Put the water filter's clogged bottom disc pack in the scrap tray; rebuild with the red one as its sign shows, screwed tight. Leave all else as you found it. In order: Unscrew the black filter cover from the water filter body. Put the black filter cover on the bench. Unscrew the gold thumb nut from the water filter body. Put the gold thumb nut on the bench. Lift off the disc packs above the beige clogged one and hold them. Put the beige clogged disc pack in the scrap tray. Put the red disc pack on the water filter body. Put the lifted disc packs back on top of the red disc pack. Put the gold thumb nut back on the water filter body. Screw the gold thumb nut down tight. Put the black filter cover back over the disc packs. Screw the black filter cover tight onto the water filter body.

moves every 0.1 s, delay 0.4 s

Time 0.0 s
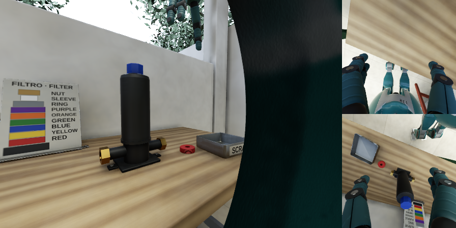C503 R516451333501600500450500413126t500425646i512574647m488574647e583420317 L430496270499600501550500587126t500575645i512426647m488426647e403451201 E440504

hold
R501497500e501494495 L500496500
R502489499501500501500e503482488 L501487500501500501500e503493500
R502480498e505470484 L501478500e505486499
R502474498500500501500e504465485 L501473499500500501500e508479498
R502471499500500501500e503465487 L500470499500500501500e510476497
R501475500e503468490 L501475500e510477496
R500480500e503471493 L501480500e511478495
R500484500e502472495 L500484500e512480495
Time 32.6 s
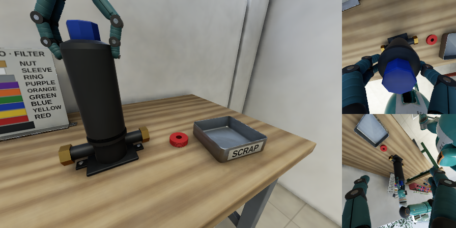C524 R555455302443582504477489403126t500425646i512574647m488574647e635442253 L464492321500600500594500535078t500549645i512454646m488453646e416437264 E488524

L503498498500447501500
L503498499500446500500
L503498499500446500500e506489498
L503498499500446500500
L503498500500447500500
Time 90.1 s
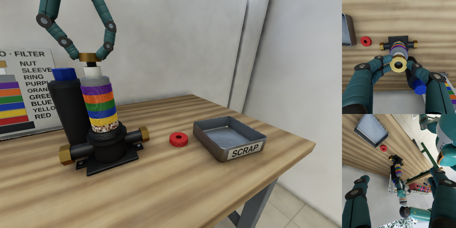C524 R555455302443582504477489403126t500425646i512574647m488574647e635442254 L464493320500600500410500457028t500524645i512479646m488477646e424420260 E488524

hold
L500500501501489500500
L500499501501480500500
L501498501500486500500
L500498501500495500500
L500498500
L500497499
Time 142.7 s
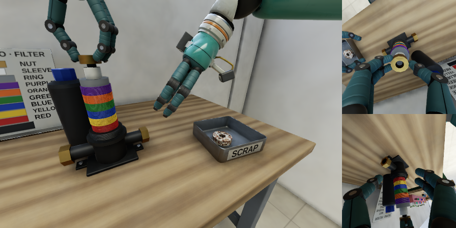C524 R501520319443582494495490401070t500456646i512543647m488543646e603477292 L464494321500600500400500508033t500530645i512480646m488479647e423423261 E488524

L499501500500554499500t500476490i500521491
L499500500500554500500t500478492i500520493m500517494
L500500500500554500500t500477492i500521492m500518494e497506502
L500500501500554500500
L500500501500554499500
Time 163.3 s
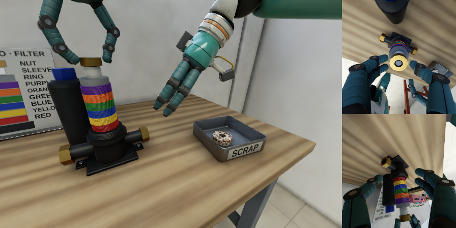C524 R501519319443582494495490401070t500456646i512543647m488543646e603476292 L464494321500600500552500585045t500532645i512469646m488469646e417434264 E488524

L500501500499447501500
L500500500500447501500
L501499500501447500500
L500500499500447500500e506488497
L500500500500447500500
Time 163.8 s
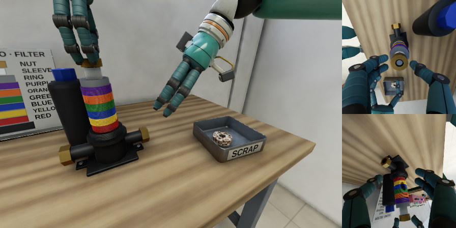C524 R501520319443582494495490401070t500456646i512543647m488543646e603477292 L464495321500600500456500590045t500532645i512469646m488469647e419429263 E488524

L500500500500449501500t500496500i500504500m500504500
L500499500500459501500i500505500m500505500
L500500500500470500500t500496500
L500500500500483500500t500496500i500505500m500505500
L500499500500494500500t500501500i500505500m500505500
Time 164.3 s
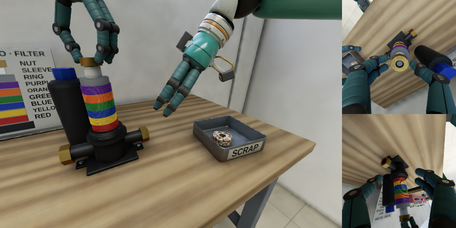C524 R501519319443582494495490401070t500456646i512543647m488543646e603476292 L464494321500600500401500511045t500532645i512469646m488469647e422423261 E488524

L500500500500498500500t500501500m500505500
Li500505500m500505500
L500500500500499500500i500504500m500505500
L500500500500501500500i500505500m500501500
L500500500500511500500t500495499i500503499m500504499
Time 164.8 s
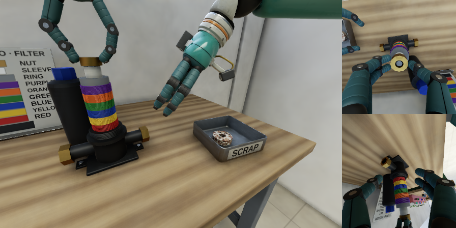C524 R501519319443582494495490401070t500456646i512543647m488543646e603476292 L464494321500600500404500472035t500529645i512477646m488476646e423422261 E488524

L500500499500524500500t500482495i500512496m500513496
L499500500500537500500t500470488i500521491m500521491
L500500500500547499500t500468486i500524490m500524490
L500500500500551499500t500468486i500525489m500525489
L500500500500551500500t500471488i500524490m500523491
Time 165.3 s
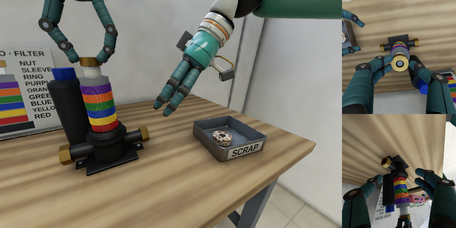C524 R501519319443582494495490401070t500456646i512543647m488543646e603476292 L465494321500600500402500483032t500529645i512480647m488480647e422423261 E488524

L500500500500551500500t500477492i500519493m500518493
L500500500500552500500t500478492e497507502
L501500500500552500500m500518494
L501500501500552499500
L501500501500551499500t500476491i500520492m500519493
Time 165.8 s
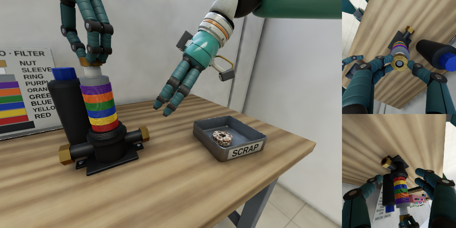C524 R501519319443582494495490401070t500456646i512543647m488543646e603476292 L464494321500600500425500566028t500526645i512481646m488481646e418428262 E488524

L501500501500551500500t500473489i500522491m500521491
L501500501500552500500t500470488i500525490m500524490
L501500501500552499500t500469486i500526489m500525489e499505502
L501500500500552499500
L502500500500552500500
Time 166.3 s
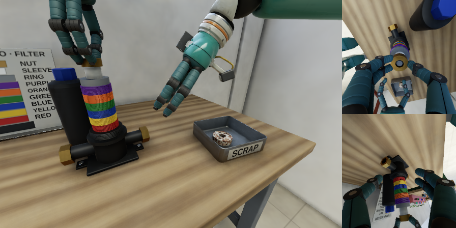C524 R501519319443582494495490401070t500456646i512543647m488543646e603477292 L464495321500600500513500599028t500526645i512480646m488481646e417433264 E488524

L502500500500552500500
L502500500500552499500
L502500500500552499500
L502500500500552499500
L502500500499551499500e500504501
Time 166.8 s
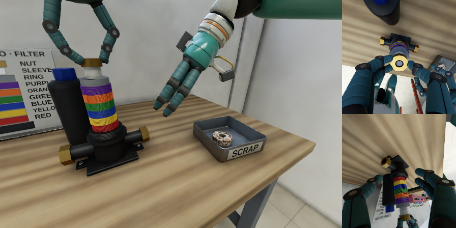C524 R501519319443582494495490401070t500456646i512543647m488543646e603477292 L464495321499600500590501544028t500525644i512480646m488481646e416437265 E488524

L502500500499551499500
L502500500500546499500
L502500499500538499500
L502500499500530500500
L502500499500524500500
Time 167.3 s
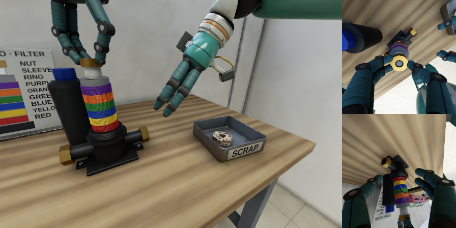C524 R501519319443582494495490401070t500456646i512543647m488543646e603477292 L464495321500600500587500450028t500526645i512480646m488481646e415440265 E488524

L502500499499518499500
L501500500499513499500
L501500499499508500500
L502500499500503500500
hold
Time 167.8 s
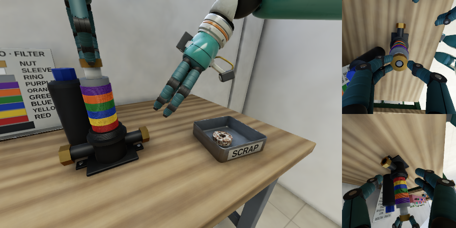C524 R501520319443582494495490401070t500456646i512543647m488543646e603477292 L464495321499600501542501409028t500525645i512480646m488481646e414443266 E488524

hold
L501500499499509500500
L501500499499520500500
L501500499499529499500
L502500499499535499500
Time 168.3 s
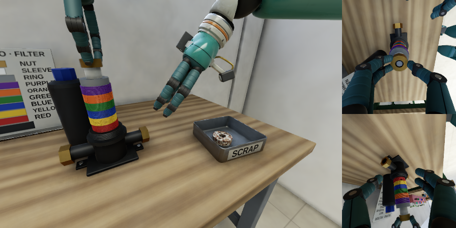C524 R501520319443582494495490401070t500456646i512543647m488543646e603477292 L464495321500600501534501406028t500525645i512480646m488481646e414443266 E488524

L502500499500531500500
L503500498500524500500t500471487i500528487m500522490
L503500498499514500500
hold
hold
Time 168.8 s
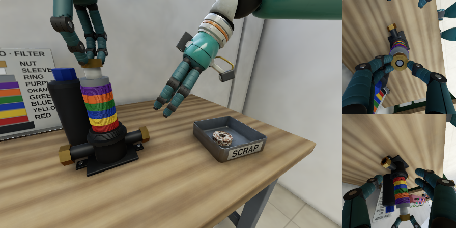C524 R501520319443582494495490401070t500456646i512543647m488543646e603477292 L464495321500600500490500400027t500525644i512479646m488483646e414445266 E488524

Lt500477492i500523492m500515494
L504500498500502500500t500492498i500508498m500505498e501496500
L504500498500501500500t500501500i500499500m500499500
L504499498t500502500i500498500m500498500
L504493498t500503500i500498500m500497500
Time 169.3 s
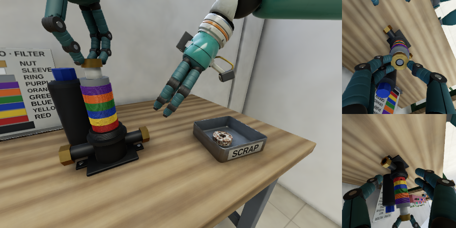C524 R501520319443582494495490401070t500456646i512543647m488543646e603477292 L463495321500600500477500403027t500525644i512479646m488484646e414445266 E488524

L503487499499500499500t500504500i500497500m500497500
L496485504500497500500t500512501i500487500m500483500
L486489509500494500500t500520501i500480500m500475500
L474494516500490500500t500526501i500474500m500470500
L465498523500487500500t500525500i500473500m500471500
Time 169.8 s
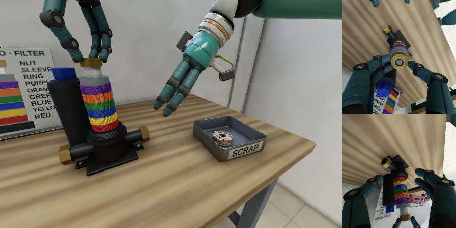C524 R501519319443582494495490401070t500456646i512543647m488543646e603476292 L464492321500600500477500403034t500529645i512475647m488479646e414443266 E488524

L462502526500485500500t500518499
L462504525500485501500t500508499i500489499
L463507524500485501500
L466508523501486501500
L474507517501489500500
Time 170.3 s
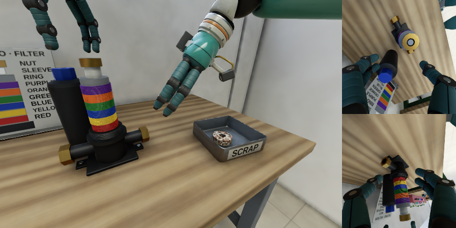C524 R501519319443582494495490401070t500456646i512543647m488543646e603476292 L450489331501600500497500400101t500560646i512442648m488442647e414443266 E488524

L484504511501491500500
L493501505500484501500
L498500501500474501500
L500500500501461501500
L500500500500452501500
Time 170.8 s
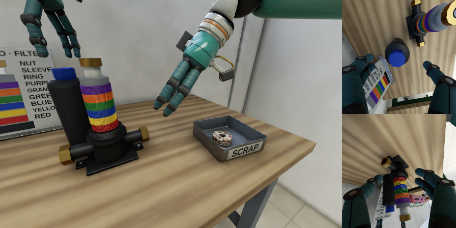C524 R501519319443582494495490401070t500456646i512543647m488543646e603476292 L434492341501600500520500402107t500562645i512438647m488439647e419446269 E488524

L500499500500448500500
L500500500500446500500
L500500500500446501500
L500500500500446501500
L500500500501446500500
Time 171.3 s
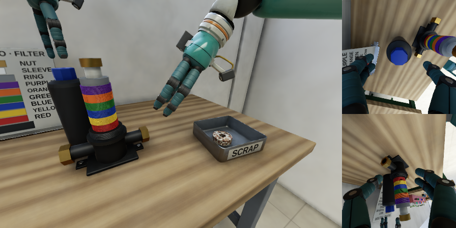C524 R501519319443582494495490401070t500456646i512543647m488543646e603476292 L433492342500600500582500443107t500562645i512438647m488439647e419446269 E488524

L500500500501446500500
L500500500500447500500
L500500500500446501500e504495500
L500500500500446501500
L500499500500446500500
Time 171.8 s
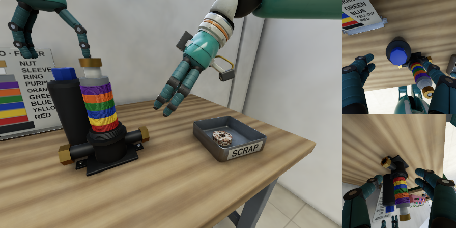C524 R501519319443582494495490401070t500456646i512543647m488543646e603476292 L433492342500600500591500541107t500562645i512438647m488439647e419445269 E488524

L500501500500446500500
L500500500500448500500
L500499500500458500500
L500500500500470500500
L500500500500483500500
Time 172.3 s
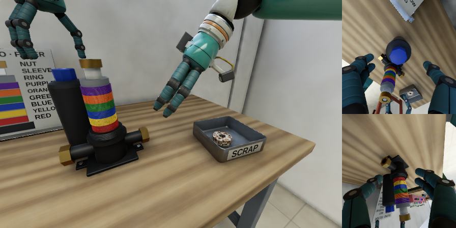C524 R501520319443582494495490401070t500456646i512543647m488543646e603477292 L433493342500600500512500599107t500562645i512438647m488439647e420444269 E488524

hold
hold
hold
hold
L500501500
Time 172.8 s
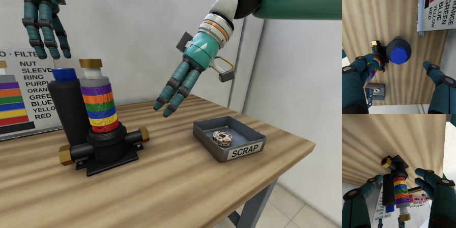C524 R501520319443582494495490401070t500456646i512543647m488543646e603477292 L433493342500600500464500593107t500562645i512438647m488439647e420443269 E488524

hold
L500501500
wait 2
L500504500500498500500
L500508500500495500500
L499515499500492500500
L499521499500488500500t500497500i500503500m500503500
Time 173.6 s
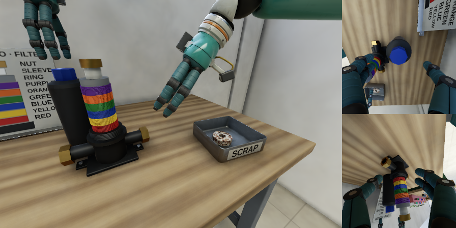C524 R501520319443582494495490401070t500456646i512543647m488543646e603477292 L433493342500600500465500594107t500562645i512438647m488439647e420443269 E488524

L499527499500486500500t500493501
L500530499500486500500t500498500m500502500
L501529500500487500500t500495501i500503501m500502501
L500525500500488500500t500491501i500507501m500506501
L500519500500491500500t500487501i500510501m500509501
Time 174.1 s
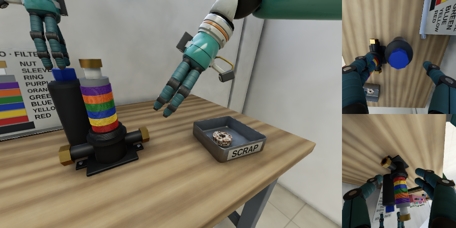C524 R501520319443582494495490401070t500456646i512543647m488543646e603477292 L433501341500600500451500587104t500561645i512439647m488440647e417447269 E488524

L500512500500494500500t500505499i500498499m500499499
L500506500i500495499
Lt500512498
Lt500504500
Lt500493500i500504500m500504500
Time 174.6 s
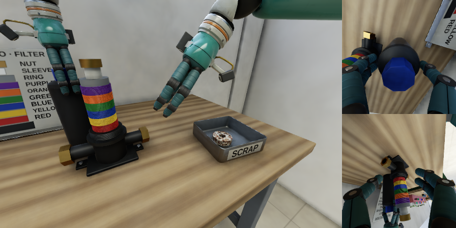C524 R501520319443582494495490401070t500456646i512543647m488543646e603477292 L433514341500600500433500574085t500550647i512448648m488447648e416453269 E488524

Lt500490500i500505500m500505500
Lt500493500i500505500m500505500
Lt500498500i500505500m500505500
Li500505500m500505500
Li500505500m500505500
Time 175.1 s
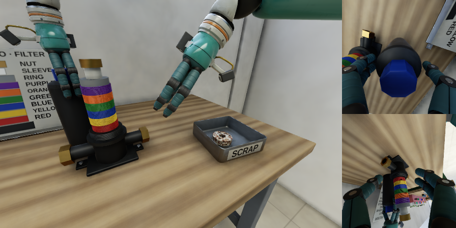C524 R501520319443582494495490401070t500456646i512543647m488543646e603477292 L433515341500600500432500574096t500557646i512444647m488444647e416453269 E488524

Lt500498500i500505500m500505500
Lt500497500i500505500m500505500
Lt500496500i500505500m500505500
L500500500i500503500m500503500
Lt500486500i500510500m500510500
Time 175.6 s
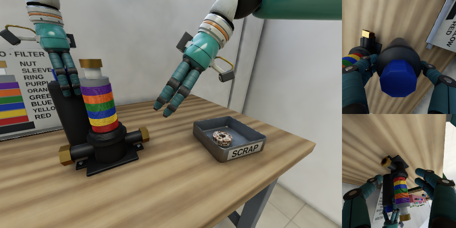C524 R501520319443582494495490401070t500456646i512543647m488543646e603477292 L433515341500600500432500574084t500553646i512451646m488451646e416453269 E488524

Lt500476498i500517499m500517499
L500499500t500474497i500520498m500520498
L500495500t500473497i500522498m500522498
L500489500i500523498
L500486500i500522498
L500486500
L500491500
hold
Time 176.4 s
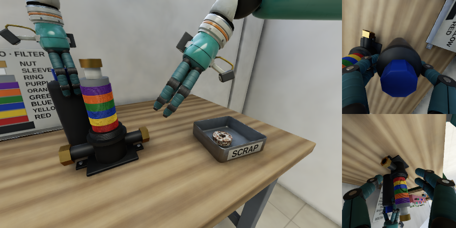C524 R501520319443582494495490401070t500456646i512543647m488543646e603477292 L433514341500600500432500574078t500550645i512454647m488454647e416452269 E488524

hold
hold
L500493498500498500500
L500485496500495500500
L500472494500491500500
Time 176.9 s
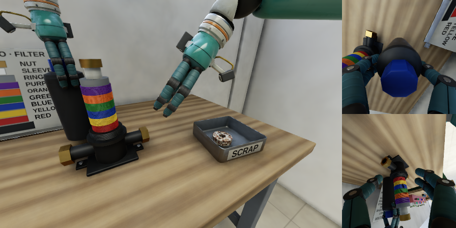C524 R501520319443582494495490401070t500456646i512543647m488543646e603477292 L433509341500600500432500574078t500550645i512454647m488454647e416450269 E488524

L499462491500487500500
L499454489500484501500
L499450487500483501500
L500449487500483500500e501471490
L501450487500483500500
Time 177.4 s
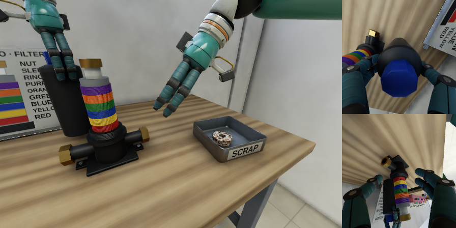C524 R501520319443582494495490401070t500456646i512543647m488543646e603477292 L433501339501600500425500566078t500550645i512454647m488454647e415444266 E488524

L505452484499482500500
L509453481500482500500
L514455478500483500500
L518459476500483500500
L518465479500485500500
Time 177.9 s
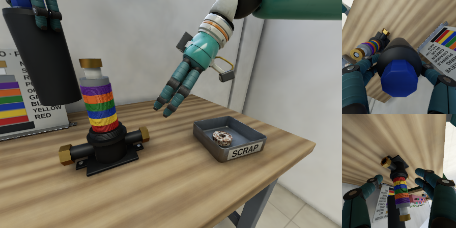C524 R501520319443582494495490401070t500456646i512543647m488543646e603477292 L433474332500600500408500539078t500550645i512454647m488454647e415429261 E488524

L519473485499486500500
L527484493499486500500
L536493500500486500500
L542498504500486500500
L542500505500487500500
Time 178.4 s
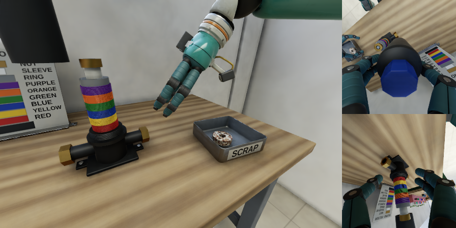C524 R501520319443582494495490401070t500456646i512543647m488543646e603477292 L441452320500600501400500508078t500550645i512454647m488454647e416418254 E488524

L531500504500490500500
L518500502500492500500
L508500500500486500500
L502499500500478500500
L500499500501468500500e502492495
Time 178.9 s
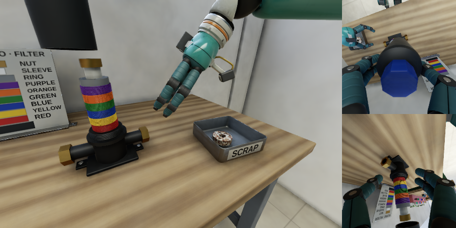C524 R501520319443582494495490401070t500456646i512543647m488543646e603477292 L461449321500600500402500482078t500550645i512454647m488454647e429416259 E488524

L500499500501462500500e506485490
L499499499500466500500e510483489
L500497499500475500500e510487491
L500500500500487500500
L500500501500496500500
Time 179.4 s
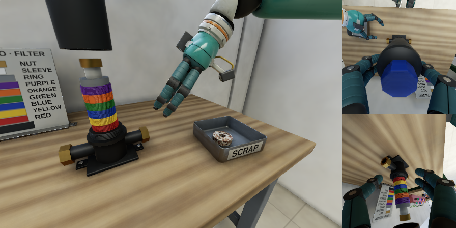C524 R501519319443582494495490401070t500456646i512543647m488543646e603477292 L465449321500600500418500443078t500550645i512454647m488454647e432412257 E488524

hold
hold
L500499499
hold
L499502500e501497497
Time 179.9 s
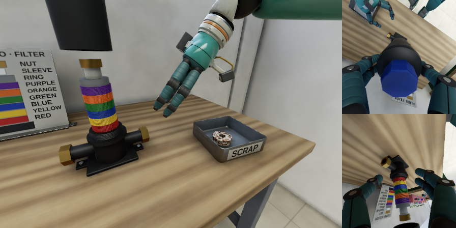C524 R501520319443582494495490401070t500456646i512543647m488543646e603477292 L464450321500600500440500420078t500550645i512454647m488454647e435409255 E488524

L499507500e499497496
L499515499e498497498
L499524499e493500498
L500532500e491503500
L500538500e492504501
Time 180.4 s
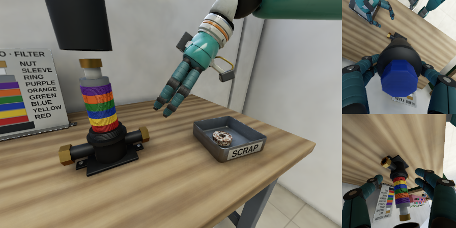C524 R501520319443582494495490401070t500456646i512543647m488543646e603477292 L464450321500600500439500420078t500550645i512454647m488454647e435408254 E488524

L499540500e495503501
L500538499e498502501
L501538499e501503503
L500539500e502505505
L500529500e502503503
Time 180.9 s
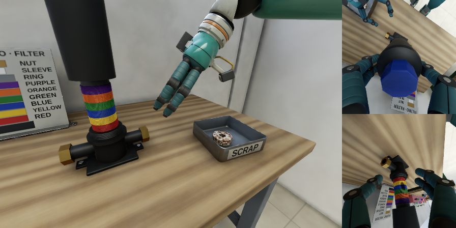C524 R501519319443582494495489401070t500456646i512543647m488543646e603476292 L464467321500600500439500421078t500550645i512454647m488454647e431409254 E488524

L500518500e502502502
L500511499e501502502
hold
hold
hold
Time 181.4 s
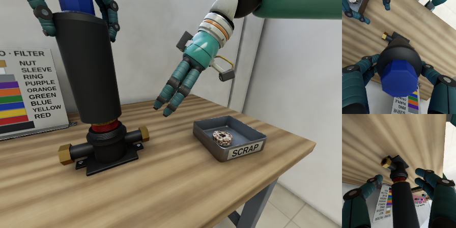C524 R501519319443582495495490401070t500456646i512543647m488543646e603476292 L464486321500600500439500421078t500550645i512454647m488454647e432411256 E488524

L500499500
L500501500500501500500
L501503501500503500500
L501505501500504500500
L501505501500503500500
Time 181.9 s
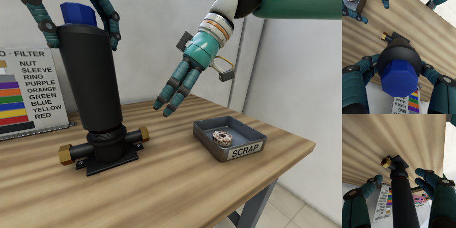C524 R501519319443582494495490401070t500456646i512543647m488543646e603477292 L464488321500600500439500421078t500550645i512454647m488454647e432411256 E488524

L501506500500502500500
L500506500
L500505500
L500504500
L500503500
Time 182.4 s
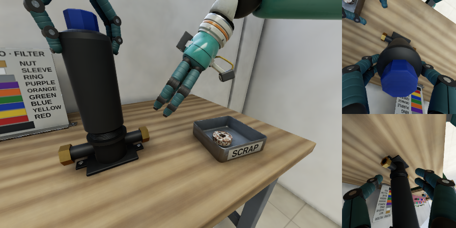C524 R501519319443582494495490401070t500456646i512543647m488543646e603476292 L464491321500600500436500424078t500550645i512454647m488454647e432413257 E488524

hold
hold
L500501501500512500500
L500501501500527500500
L501501501500540500500
